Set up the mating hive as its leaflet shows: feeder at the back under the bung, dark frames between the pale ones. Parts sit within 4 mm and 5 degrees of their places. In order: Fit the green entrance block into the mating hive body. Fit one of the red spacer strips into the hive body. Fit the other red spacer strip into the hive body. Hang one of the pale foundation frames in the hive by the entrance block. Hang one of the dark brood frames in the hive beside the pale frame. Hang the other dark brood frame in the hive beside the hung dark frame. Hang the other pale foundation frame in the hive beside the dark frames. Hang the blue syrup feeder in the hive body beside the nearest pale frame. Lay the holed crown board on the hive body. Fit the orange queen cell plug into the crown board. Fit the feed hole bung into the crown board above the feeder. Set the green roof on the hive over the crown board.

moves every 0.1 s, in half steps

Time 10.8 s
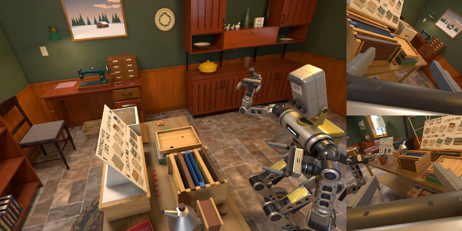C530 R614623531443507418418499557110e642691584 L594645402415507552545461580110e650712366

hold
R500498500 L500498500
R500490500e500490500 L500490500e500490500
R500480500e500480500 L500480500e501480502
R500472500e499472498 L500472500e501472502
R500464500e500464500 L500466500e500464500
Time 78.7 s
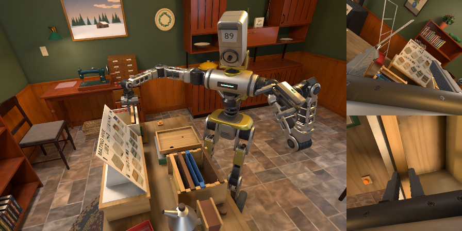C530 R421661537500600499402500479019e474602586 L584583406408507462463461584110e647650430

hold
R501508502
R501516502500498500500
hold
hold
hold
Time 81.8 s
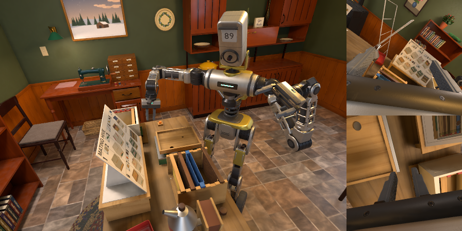C530 R460651497488598485403485480029e469602579 L584583406408507462463461584110e647650430

R576504420486500505500e473500443
R576504420487498502500e473498433
R577504422488498501500e473500423
R578506423490498497500e479502417
R579506422492498493503
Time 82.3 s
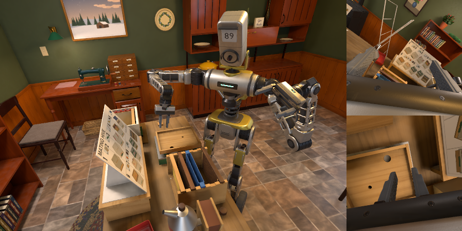C530 R481653475487596474404482480031e463602559 L584583406408507462463461584110e647650430

R579508422493498490500
R579508422493498488500
R579508422493498488500
R581508424496498488500e509508404
R579510425496498488500e516506407
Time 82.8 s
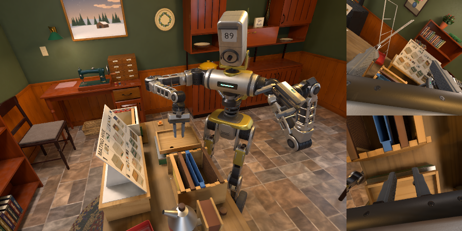C530 R503655454498595470403492479032e463605532 L584583406408507462463461584110e647650430

R578510423496498488503e523506409
R579512425497498490500
R581512424496498491500
R578514423495498494500
R576516425494500495500
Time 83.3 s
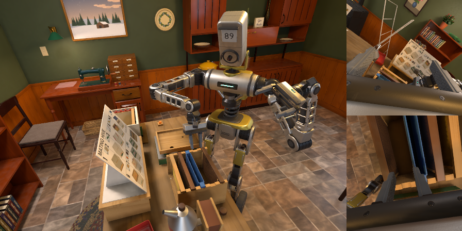C530 R525658433506594467402499478035e472608507 L584583406408507462463461584110e647650429

R575522426495500496500
R568524431496500498500
R553524447
R534524465
R515514484
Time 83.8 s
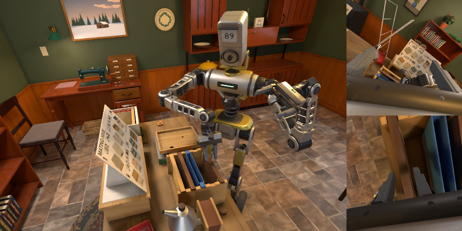C530 R539665419508594465402500478035e485612491 L584583406408507462463461584110e647650429

R504504495
hold
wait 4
R500500503
hold
hold
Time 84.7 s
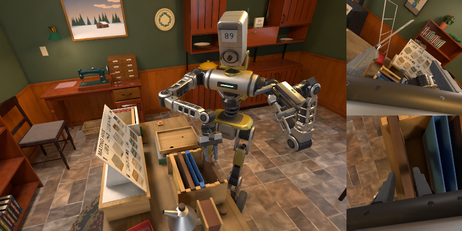C530 R539665419508593465402500478035e486613491 L584583406408507462463461584110e647650429

hold
R500514500500498500500
R500528503
R500532503
R501526502
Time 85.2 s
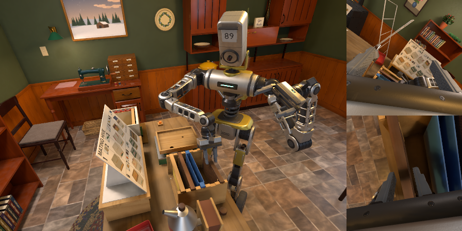C530 R539670419508593465403500477035e486615491 L584583406408507462463461584110e647650429

R500516500
R500506500
hold
R500500500500500500465
hold
